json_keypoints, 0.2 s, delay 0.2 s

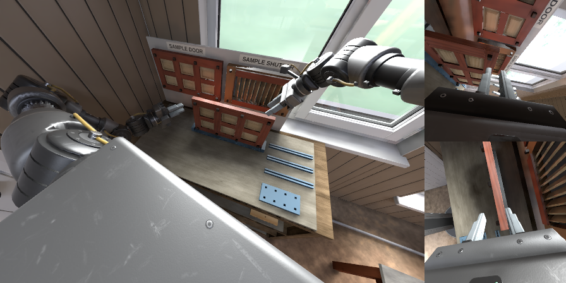R 625 99 307, -11 49 -87, 98 22 -1, 44. L 463 465 247, 93 -37 0, 0 0 100, 19. Base. Head 34 54. Camera 110 41 708, 48 33 -81, 56 -83 0
{"right": {"points": [638.2, 40.5, 410.8, 593.4, 91.8, 306.9, 655.7, 105.7, 306.6]}, "left": {"points": [351.2, 509.7, 246.9, 462.6, 465.1, 266.4, 462.7, 465.1, 227.7]}, "base": [0.0, 0.0, 0.000], "head": [0.599, 0.948]}

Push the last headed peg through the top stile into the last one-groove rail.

{"right": {"points": [628.1, 30.1, 430.9, 582.8, 81.2, 327.2, 645.1, 95.4, 326.6]}, "left": {"points": [335.2, 511.2, 256.8, 446.4, 466.2, 276.5, 446.5, 466.2, 237.8]}, "base": [0.1, 0.0, -0.001], "head": [0.598, 0.948]}
